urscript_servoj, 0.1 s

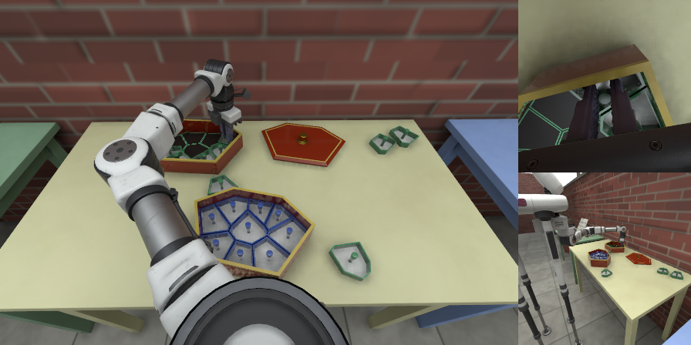R joints -45 89 89 69 91 91 19, 863 109 50, -1 -1 -100, -69 -73 1, 14. Torso joints 616. Base. Head 0 50. Camera 247 0 584, 65 0 -76, 0 -100 0
servoj([-0.7767, 1.5528, 1.5547, 1.2022, 1.5854, 1.5825, 0.3298])
rq_move(224)
set_torso([0.616])
set_base([0.000, 0.000, 0.0000])
set_head([0.0008, 0.8694])

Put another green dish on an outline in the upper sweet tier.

servoj([-0.7767, 1.5523, 1.5556, 1.2024, 1.5860, 1.5812, 0.3289])
rq_move(191)
